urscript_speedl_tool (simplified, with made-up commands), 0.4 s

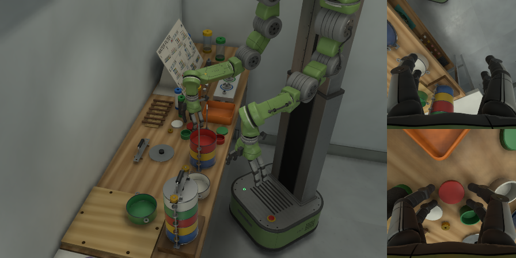R -14 1200 1511, 0 100 0, 51 0 -86, 62, tips 18 -39 147, 18 39 146, -18 39 146, -18 -39 146. L 184 1033 1022, 0 100 0, 65 0 -76, 126, tips 19 74 146, 18 -74 147, -18 -74 146, -18 74 147. Base. Camera 1224, 0 63 77, 100 1 0

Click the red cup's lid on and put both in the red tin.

right: speedl(in_tool([0.001, -0.001, 0.022, 0.00, 0.00, 0.00]), a=5)
right: rq_move(159)
right: set_thumb([0.000, 0.017, 0.000])
right: set_index([0.000, -0.018, 0.000])
right: set_middle([0.000, -0.017, 0.000])
right: set_ring([0.000, 0.017, 0.000])
left: speedl(in_tool([0.000, 0.000, 0.000, 0.00, 0.00, 0.00]), a=5)
left: rq_move(0)
left: set_thumb([0.000, 0.000, 0.000])
left: set_index([0.000, 0.000, 0.000])
left: set_middle([0.000, 0.000, 0.000])
left: set_ring([0.000, 0.000, 0.000])
set_base([0.000, 0.000, 0.000])
